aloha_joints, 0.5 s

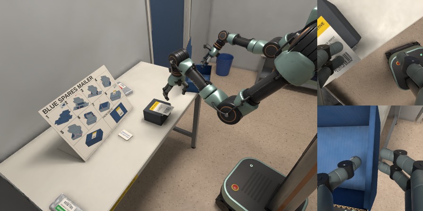R joints 40 4 53 32 -74 50, 696 -172 73, 34 44 -83, 60 -78 -18, 25, tips 0 -22 145, 12 22 146, -12 19 147. L joints 24 11 96 16 -111 68, 553 278 135, 16 -8 -98, -42 -91 0, 78, tips 0 48 145, 12 -47 147, -12 -47 146. Torso joints 761. Base. Camera 2 881 750, 58 -50 -64, -69 -72 -6
[0.416, 0.186, 1.683, 0.273, -1.934, 1.194, 0.62, 0.000, 0.048, 0.145, 0.012, -0.047, 0.147, -0.012, -0.047, 0.146, 0.695, 0.071, 0.924, 0.550, -1.289, 0.870, 0.20, 0.000, -0.022, 0.145, 0.012, 0.022, 0.146, -0.012, 0.019, 0.147, 0.761, 0.000, 0.000, 0.000]

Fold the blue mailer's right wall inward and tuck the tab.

[0.416, 0.186, 1.684, 0.273, -1.934, 1.194, 0.63, 0.000, 0.049, 0.145, 0.012, -0.047, 0.147, -0.012, -0.047, 0.146, 0.695, 0.069, 0.880, 0.554, -1.250, 0.848, 0.07, 0.000, -0.012, 0.145, 0.012, 0.015, 0.146, -0.012, 0.010, 0.146, 0.761, 0.000, 0.000, 0.000]
